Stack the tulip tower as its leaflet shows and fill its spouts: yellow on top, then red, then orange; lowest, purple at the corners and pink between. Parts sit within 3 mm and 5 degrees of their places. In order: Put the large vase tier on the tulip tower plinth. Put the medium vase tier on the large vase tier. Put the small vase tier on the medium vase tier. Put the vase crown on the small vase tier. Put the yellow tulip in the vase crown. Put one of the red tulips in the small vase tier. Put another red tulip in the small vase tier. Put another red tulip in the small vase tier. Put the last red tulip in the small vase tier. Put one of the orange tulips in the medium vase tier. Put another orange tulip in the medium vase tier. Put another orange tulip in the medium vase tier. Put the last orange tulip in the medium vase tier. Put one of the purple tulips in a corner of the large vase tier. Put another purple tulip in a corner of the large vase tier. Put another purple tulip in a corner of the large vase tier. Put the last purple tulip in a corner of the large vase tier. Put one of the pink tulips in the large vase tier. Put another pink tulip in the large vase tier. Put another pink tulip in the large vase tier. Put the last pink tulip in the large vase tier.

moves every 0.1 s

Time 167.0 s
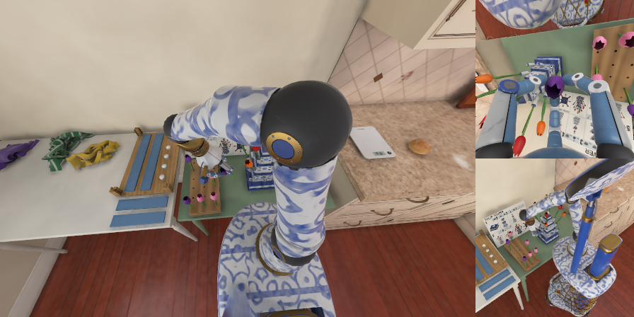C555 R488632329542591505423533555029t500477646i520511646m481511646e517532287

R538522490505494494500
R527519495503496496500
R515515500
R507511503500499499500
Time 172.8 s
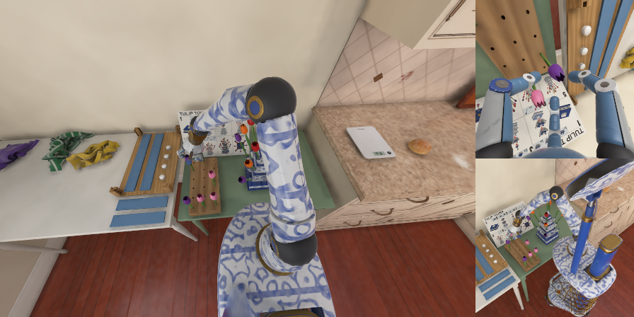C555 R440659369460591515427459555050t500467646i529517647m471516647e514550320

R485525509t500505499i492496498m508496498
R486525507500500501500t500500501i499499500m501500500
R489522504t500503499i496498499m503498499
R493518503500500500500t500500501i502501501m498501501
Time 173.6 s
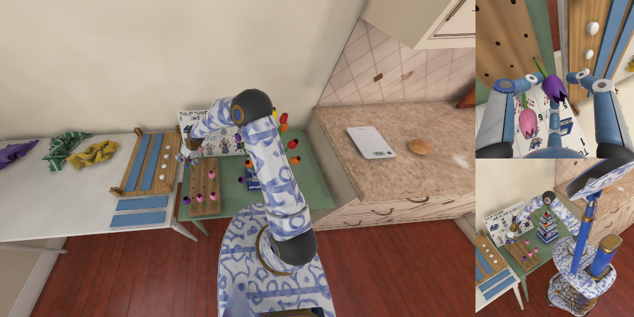C555 R433672372460591514427459555043t500471647i525515646m474515646e507559327

R500498500t500509499i493496500m507496500
R500498500t500512500i490494500m510494500
R500498500t500501500i490494500m510494500
Rt500502499i499499499m501500499
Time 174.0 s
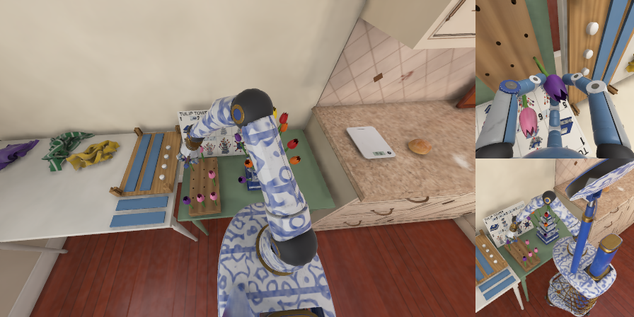C555 R433671372460591514427459555031t500474648i520511648m480511648e507559327

R499497501t500506497i495498497m505498497
R500490500t500511496i492496495m508496495
R500481500
R500473500i491495495m509495495
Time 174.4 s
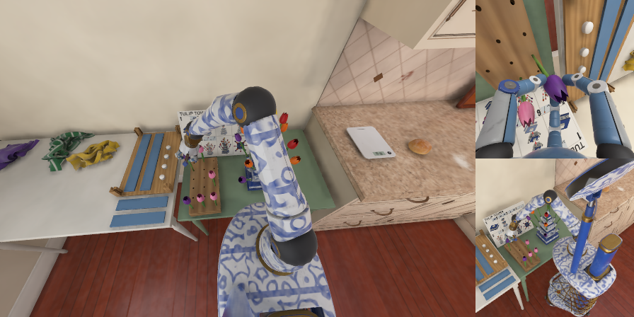C555 R433666372460591514427459555030t500476647i519511646m480511646e508557326

R501470500t500508497i492495496m507495496
R501474500m508495496
R500481500m508494496
R499490500
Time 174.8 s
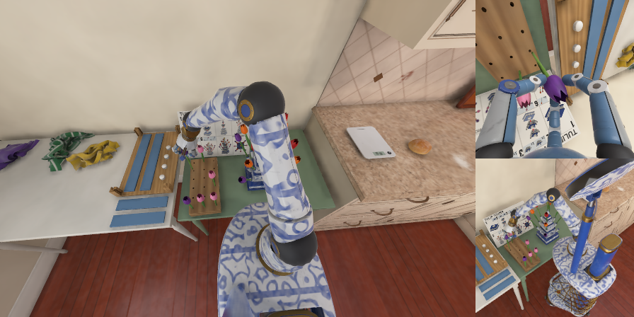C555 R433656372460590515427459555030t500476647i519511646m480511646e511552322

hold
Rt500509496
hold
R501497500
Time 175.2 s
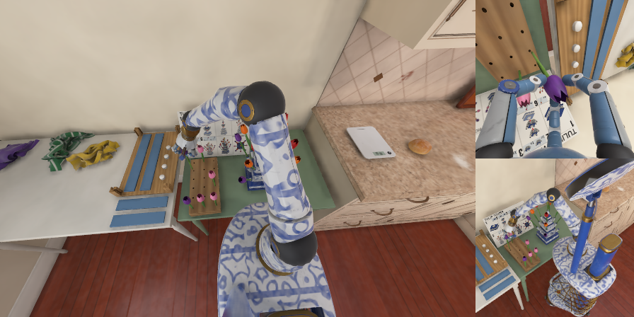C555 R433655372460591514427459555029t500477646i519511646m480511646e511552321

R502486501499501501500
R504473502498503501500
R509461505497504501500
R515455509496504501500i492494496m509494496
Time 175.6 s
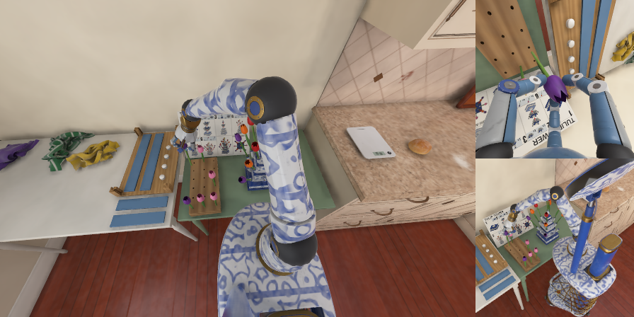C555 R436642373459590513430460559029t500477646i519511646m480511646e515548318

R523455514496504501500
R528458517496504501500
R533463520497504501500
R536466522497504502500
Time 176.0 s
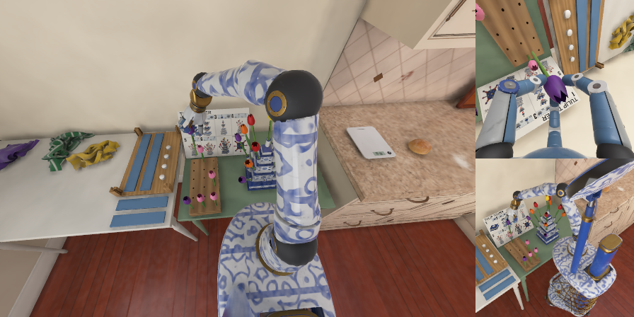C555 R448625381458590512435461565029t500477646i519511646m480511646e523543314

R539471524497503501500
R540474524497503501500
R542477524498503501500
R543479524498503501500
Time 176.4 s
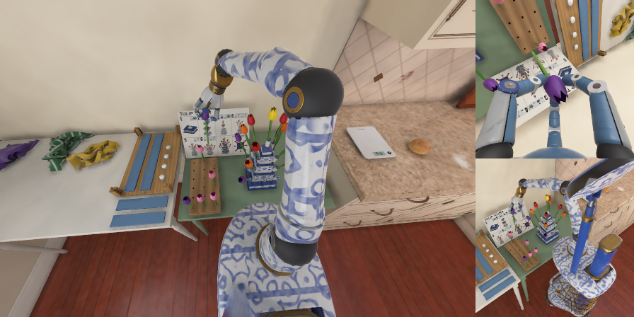C555 R466614391457590511439462569029t500477646i519511646m480511646e531542314

R544481524497503501500
R545484524497503501500
R547486523497504501500
R548489521497504501500
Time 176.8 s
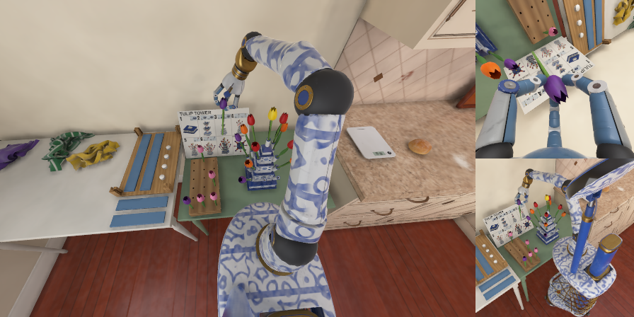C555 R486607401455589509443464574029t500477646i519511646m480511646e538544317

R548492521497504501500
R549496520497504501500
R550499518497504501500
R551502517496505501500
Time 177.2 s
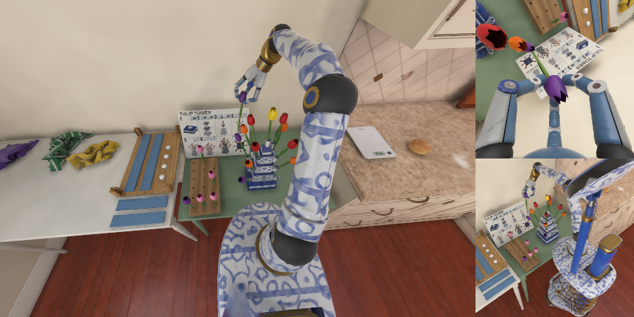C555 R508605409454589507448467579029t500477646i519511646m480511646e545549322

R552505515496505501500
R552509513496505501500
R551512509496506502500
R550516506495507502500
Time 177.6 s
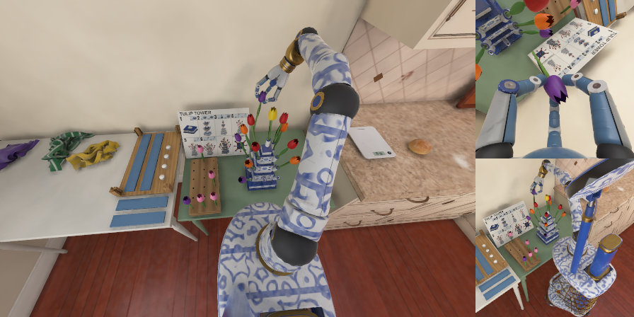C555 R530610413452588506456471585029t500477646i519511646m480511646e553557328

R549519502495507502500
R548523499494508502500
R546527495494508503500
R543530492494509503500e526514499
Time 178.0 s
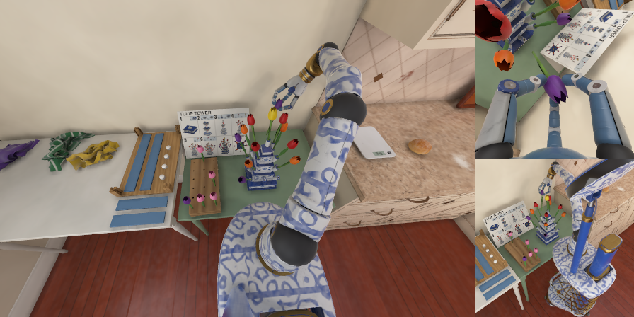C555 R550620412449586504468477592029t500477646i519511646m480511646e563564330

R541532488493509502500
R539532487493508502500
R533532487494507502500
R526530488495506502500
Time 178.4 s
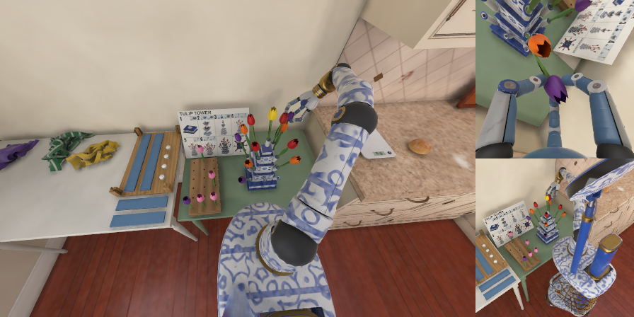C555 R566634407446584502480485597029t500477646i519510646m480511646e573570329

R515522491497504501500
R505515493499502500500
R499510495i491496496m510495496
R497508496
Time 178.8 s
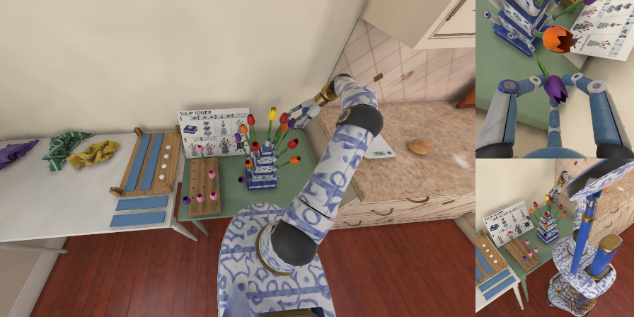C555 R568641404446584502483486598029t500477646i519511646m480511646e576570327

R497507497
R497506497
hold
hold
R500500500
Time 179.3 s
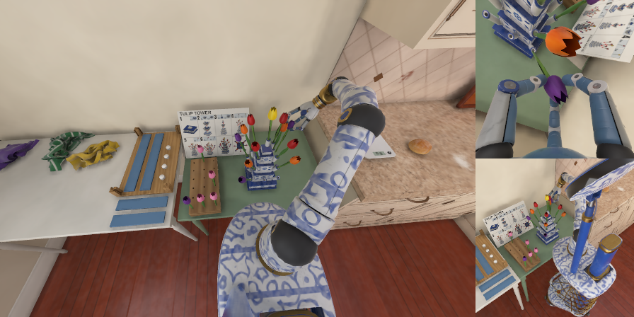C555 R567643403446584502482487598029t500477646i519511646m480511646e576570327

hold
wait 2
R495502499500500499500
R491505499
R493506499500499499500
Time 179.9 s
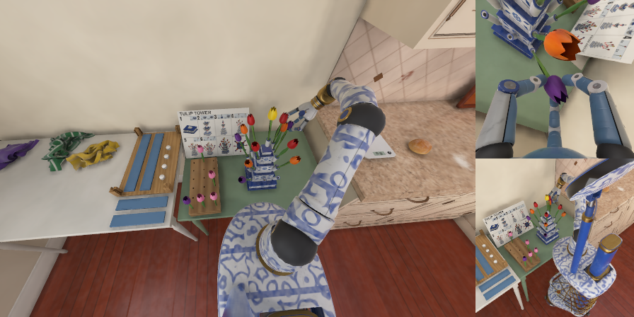C555 R565644403447585502482487598029t500477646i519511646m480511646e575569326

R497507499
R498509500
R498510499
R497512497499501501500
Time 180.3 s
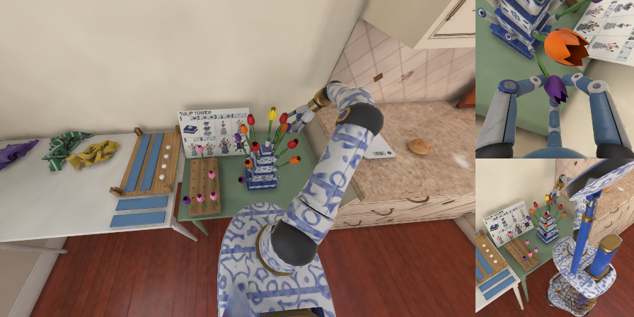C555 R564648402447585501481487597029t500477646i519511646m480511646e575569327

R497514496498501501500
R497517495498500502500
R496519495498500502500
R497516496498500502500
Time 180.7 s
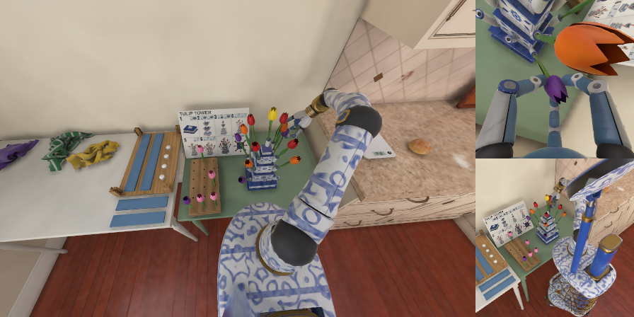C555 R562655400445583499482489598029t500477646i519511646m480511646e576572328

R497511497
R498506498
hold
hold
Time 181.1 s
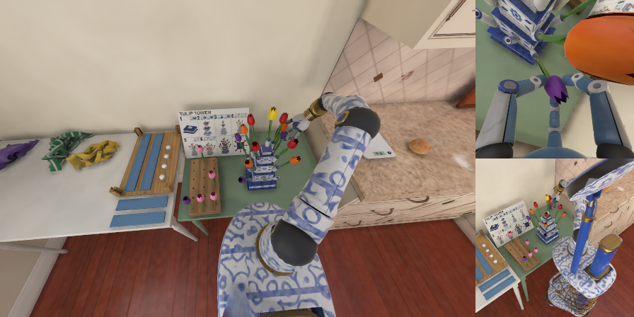C555 R561658400444583498482490598030t500477646i519511646m480512646e577573328

hold
R500500500t500503499i495498498m505497498
Rt500499500i499500500m501500500
R500499500i501500500m499500500
Rt500499500i501501500m499501500
R501499500t500498500i502501500m498501500
R502497500t500497500i502501500m498501500
R506490501t500492500i507504500m493504500
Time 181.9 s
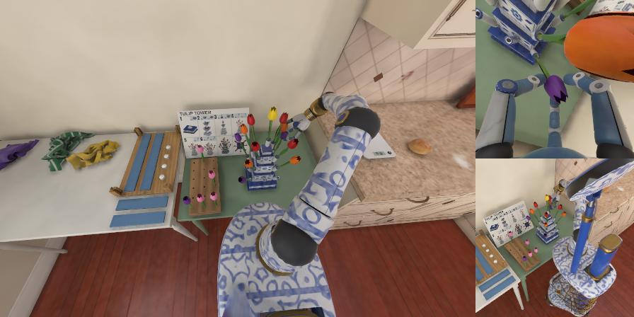C555 R562657400444583498482490598035t500474646i522513646m477513646e577573328

R510482503i507504500
R514474505t500495500
R515467506499499499500
R511458509499498498500
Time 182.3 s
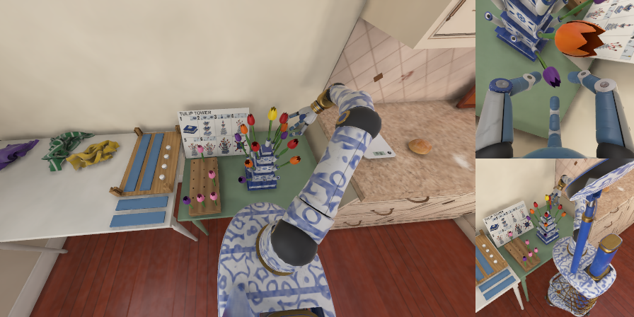C555 R567647401445583498482491598050t500467646i528516646m471516646e576573328

R503452511499497497500
R487454513499498497500
R471459513499498497500
R459467513
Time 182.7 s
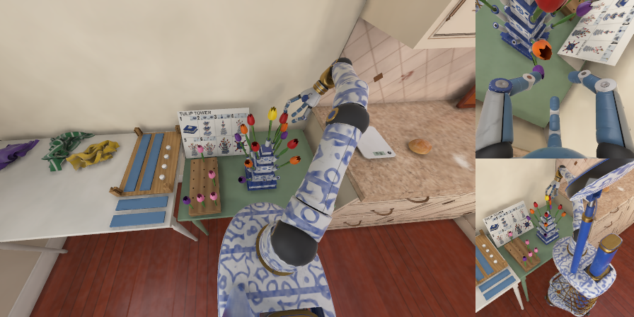C555 R563628407449586495478493597050t500467646i529516646m471517646e570572332

R453475512500498499500
R450482511
R448486509500499499500
R447488506
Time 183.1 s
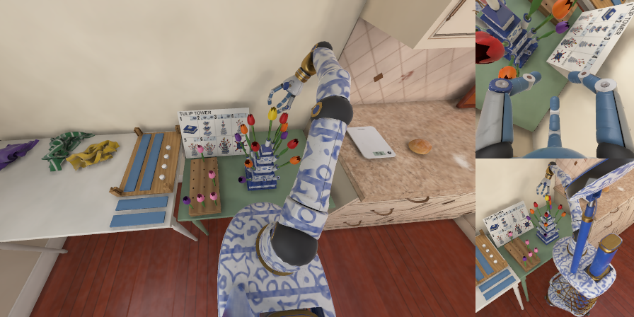C555 R542619411451587494476493597050t500467646i529516646m471517646e559569335

R447489502500499499500
R447491499
R447493494499499499500
R447494489499499499500
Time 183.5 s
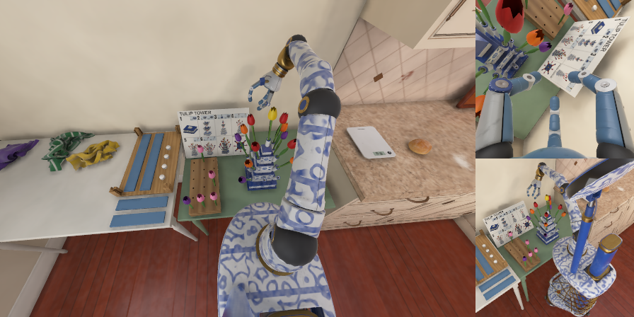C555 R519615411453588492474495597050t500467646i529516646m471517646e548563334

R448496485500498499500
R450499479500498498500
R452501475500498498500
R455502471500498498500
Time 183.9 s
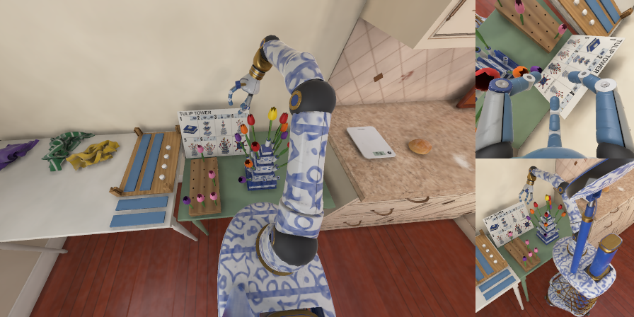C555 R497615403455589491472496596050t500467646i529516646m471517646e540555328

R457504468499498498500
R460506465499498497500
R462507463499498497500
R464508461499497498500
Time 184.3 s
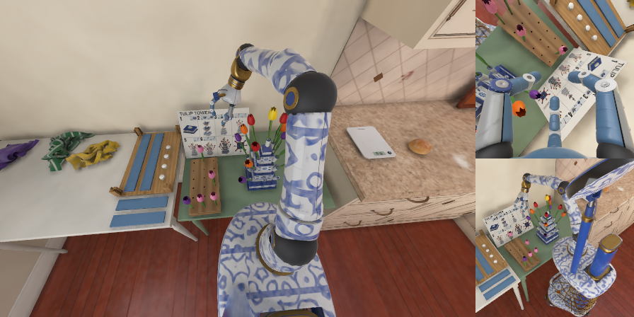C555 R479618388459591488469498595050t500467646i529516646m471517646e533546320

R465510460499497498500
R467513460499498497500
R469515459499498497500
R472517458499497497500
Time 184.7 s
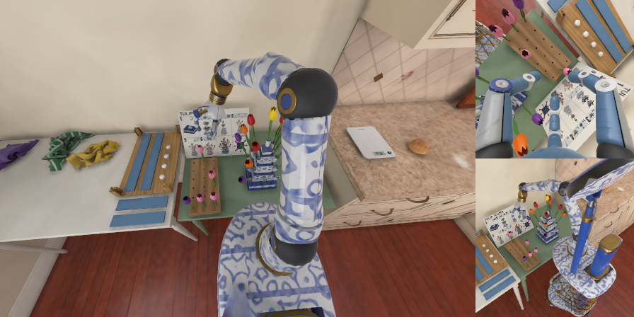C555 R465623371463592486466501594050t500467646i529516646m471517646e528541312

R474519457499497497500
R477521456500497497500
R480523456500498497500e493495490
R483525456499498497500
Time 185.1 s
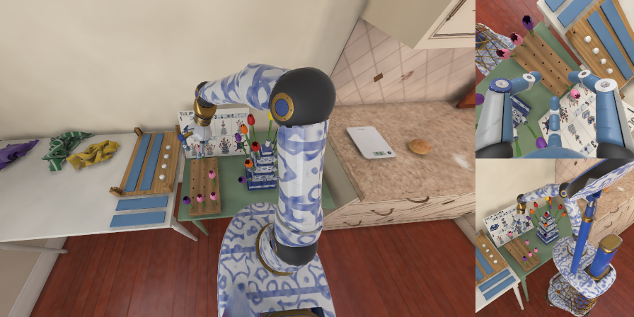C555 R454633352469594484462503593050t500467646i529516646m471517646e524539307

R486527457499497497500
R487528456499497497500
R487528457499498498500
R487529458499498498500
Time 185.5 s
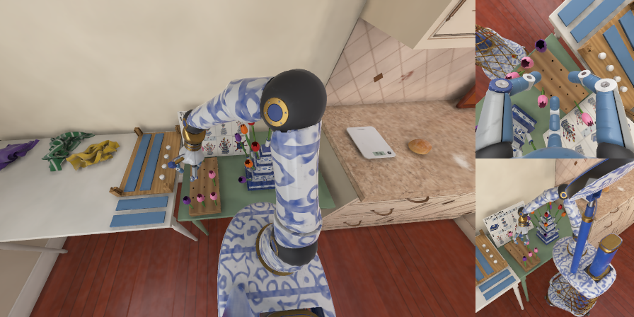C555 R448645333473595482459506591050t500467646i529516646m471517646e519538305

R488529461499498498500
R491525471499498498500
R494519482
R497510491
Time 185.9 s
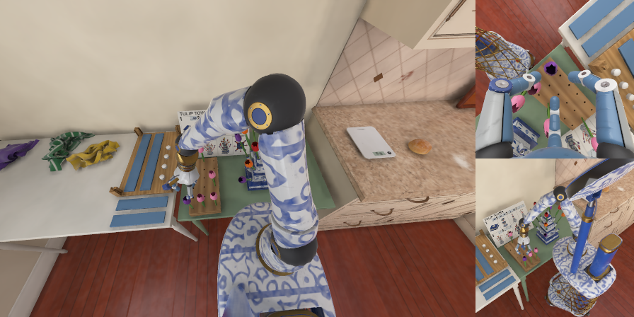C555 R444656320476595480457508590050t500467646i529516646m471517646e513541306

hold
hold
hold
R500510497t500502500i498499500m502499500
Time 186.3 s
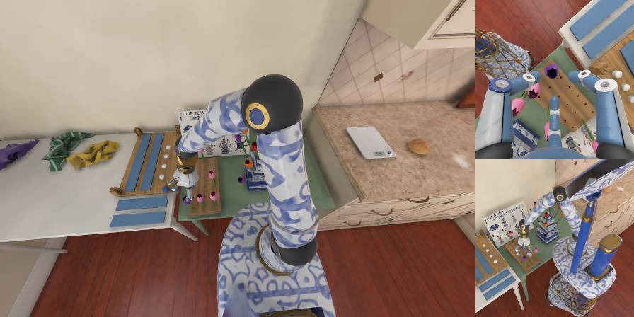C555 R444657319476595480457508590050t500467646i529516646m471517646e512541306

R500520494t500501500
R498524493t500505499i494496498m506496498
R496524494t500499500i501500500m499500500
R496522495t500503499i497498499m503498499
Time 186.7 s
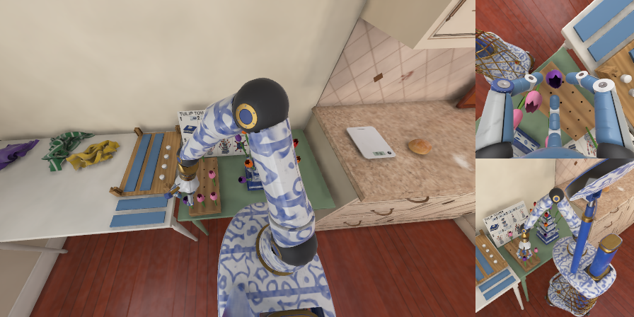C555 R443667316476595480457508590042t500470646i525514645m475514645e508545311

R497517496t500500501i501501501m499501501
R498509498t500502500i498499500m502499500
Rt500504499i494497499m506497499
Rt500499501i501501501m500500501
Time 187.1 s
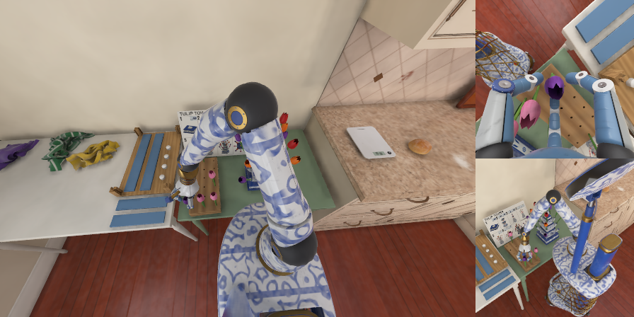C555 R442672315476595480457508590039t500472646i524513646m476514646e505547313

Rt500498501
Rt500500501i500500501m500500501
R500499500t500508500i493496500m506497500
R500498500t500512500i490494500m510494500
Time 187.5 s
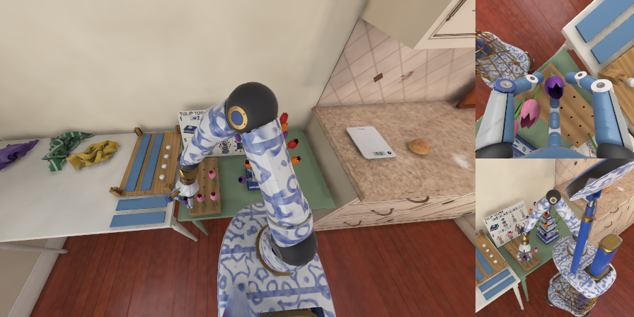C555 R442671315476595480457508590037t500473647i523513647m477513647e505547313

Rt500512500i490494500m510494500
R500499500t500501498i498499498m503498498
R500499500t500504496i493496495m507496495
R500497500t500507495i489494493m511493493
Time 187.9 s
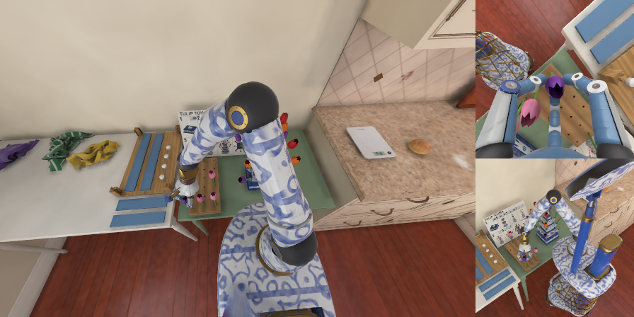C555 R442671315476595480457508590030t500477647i520511647m480512647e505547312

R500490500i490494495m510494495
R501483500i491495496
R501475499
R500470499
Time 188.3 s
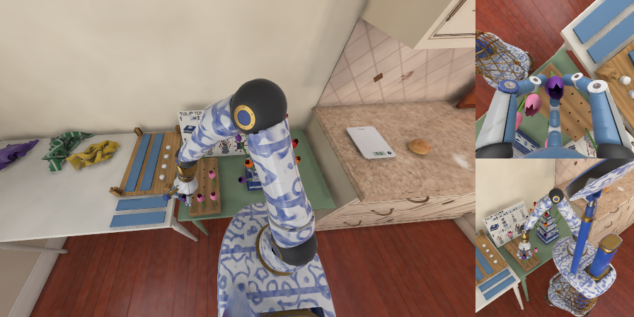C555 R442664315476595480457508590029t500477646i519511646m480511646e508543309

R500473500
R500481500500500500500
R499490500
hold
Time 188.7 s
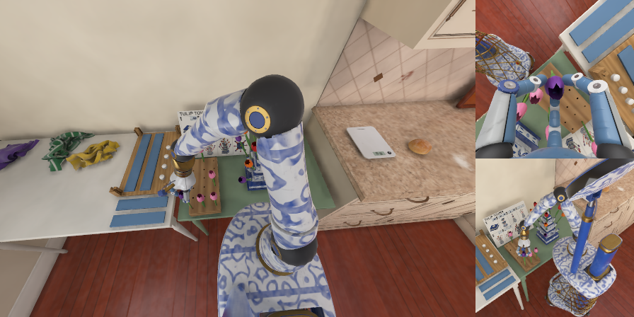C555 R442655315476595481457508590029t500477646i519511646m480511646e512540304

hold
hold
hold
R501485500501500501500
R502470500502499502500
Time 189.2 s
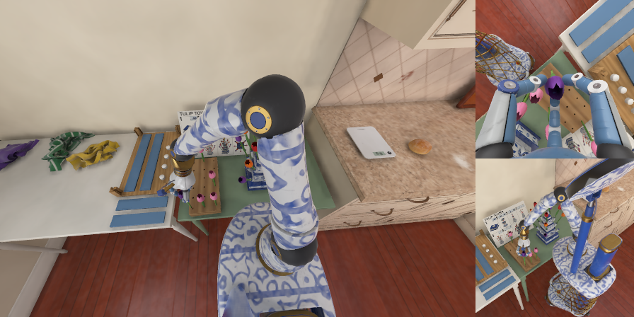C555 R442653315476595481457507590029t500477646i519511646m480511646e513538302

R506458498503498502500
R509451497504498503500
R514449496504498503500
R520451494504498503500
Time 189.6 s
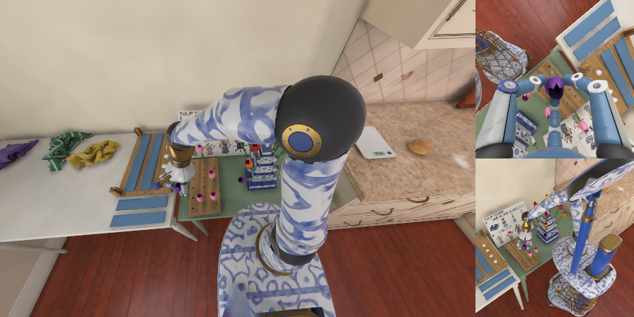C555 R445633314472595486455500589029t500477646i519511646m481511646e522531286

R528456492503498503500
R536463490503498502500
R543471490503498502500
R548479492502498502500
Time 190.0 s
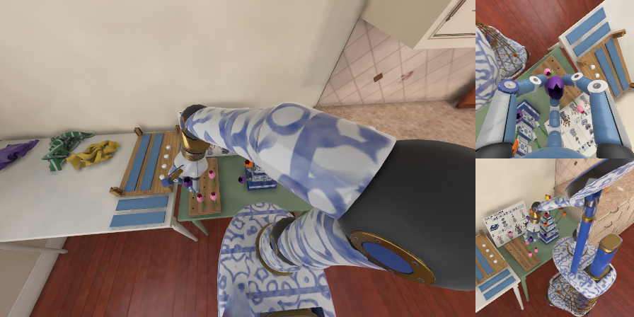C555 R460616311467594491453492588029t500477646i519511646m481511646e530528259

R552486496501498501500
R554491500501498500500m509493495
R554495503501499500500
R555498506
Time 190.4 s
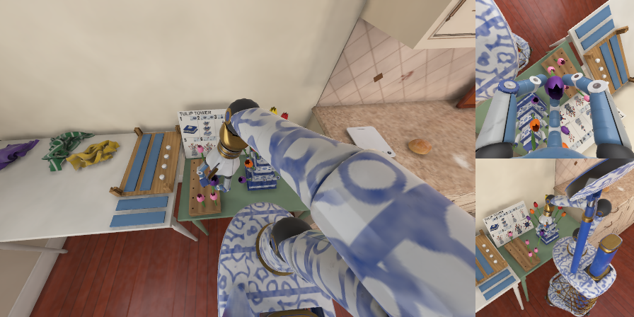C555 R482611310464593493451488586029t500477646i519511646m480511646e535532242

R555501508
R554503509500499499500
R554504510
R554506511
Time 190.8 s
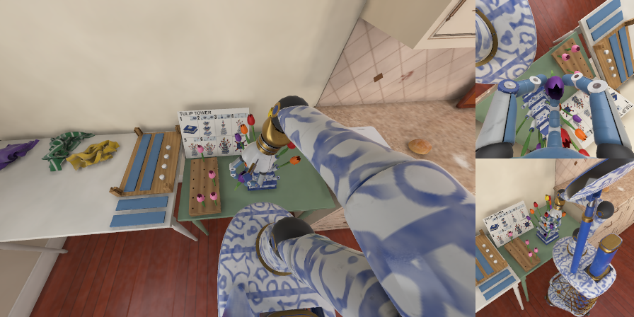C555 R506612314464593493451487586029t500477646i519511646m480511646e536533239

R554507512
R553508513
R553509512500500499500
R553510512501499500500
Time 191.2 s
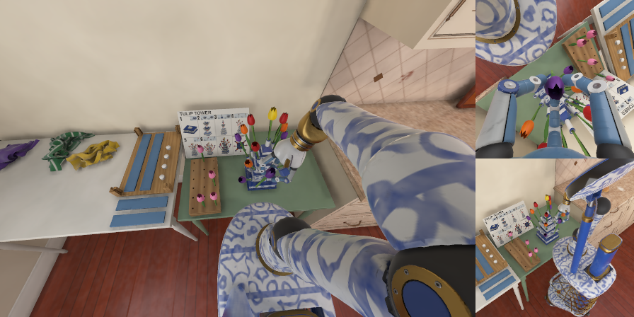C555 R528615319463593493451487586029t500477646i519511646m480511646e536530247

R553511512502499500500
R553513513503499500500
R552516513504498502500
R550520512505497504500
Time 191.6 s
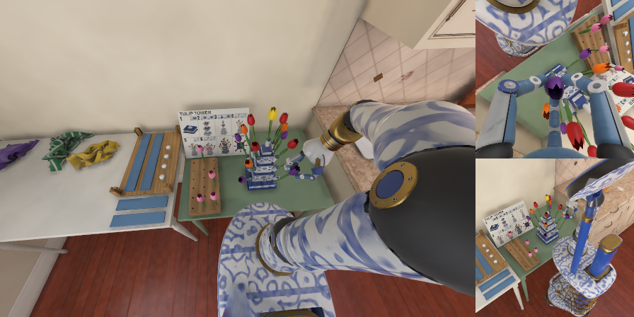C555 R551621324460592497449481584029t500477646i519511646m480511646e538528263

R547527512508496505500
R543531512510495507500
R535531511510495507500
R527529510509496506500e523514543
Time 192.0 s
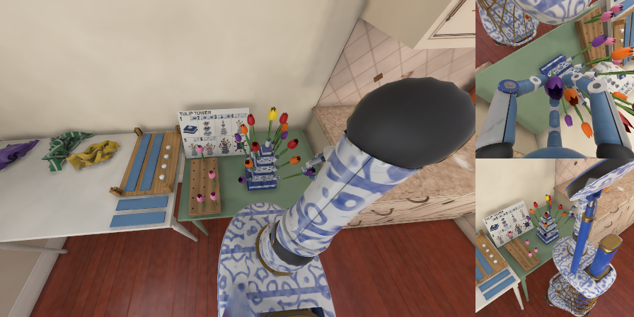C555 R568632329450587505447465577029t500477646i519511646m480511646e544531287

R515523507506498503500
R506517504503499501500
R500511503
R498509503
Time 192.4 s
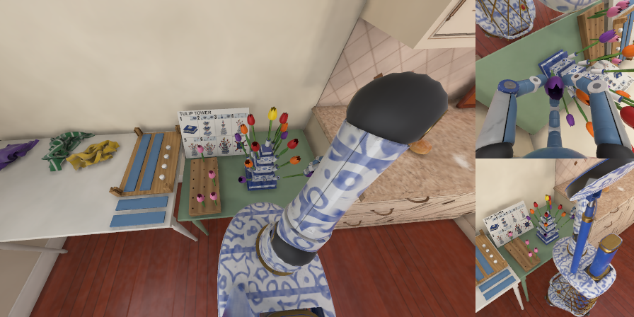C555 R572640332447584509446458573029t500477646i519511646m480511646e550535296

R497508503
R496507503
hold
hold
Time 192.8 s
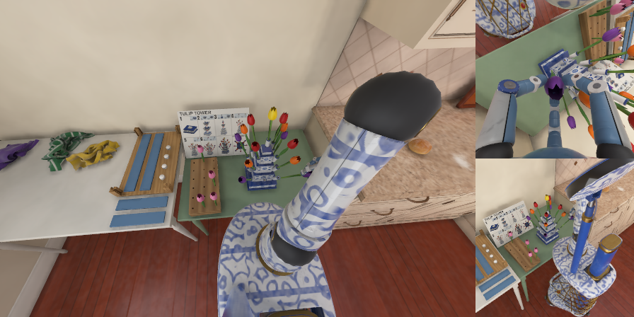C555 R570643333447585509446459573029t500477646i519511646m480511646e550535298

hold
R498504503
R495508507500501499500
R495508507
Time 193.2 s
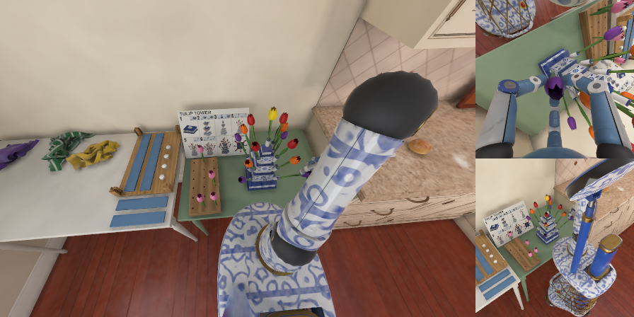C555 R569644334448585509446459574029t500477646i519511646m480511646e550536299

R497507504
R497507504i491497496
R497508504
R497511503501500501500
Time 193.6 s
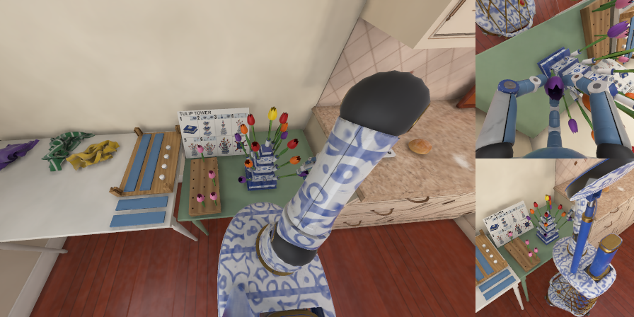C555 R568648336448585509446459574029t500477646i519511646m480511646e551537301

R497515502502500502500
R497518503502500502500
R496519504502500502500
R496516503502500502500
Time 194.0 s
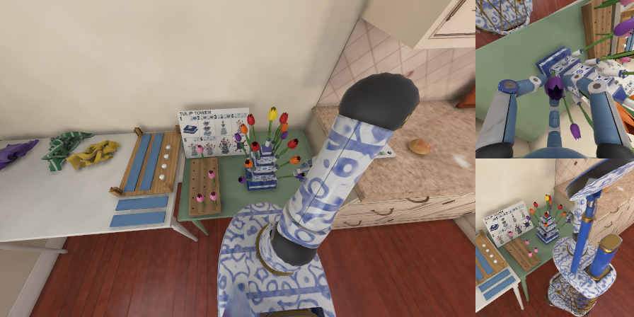C555 R567655338445583511447456572029t500477646i518511645m480511646e554541307

R497511502
R498506502501500500500
R499502501
Ri492495497m511494495
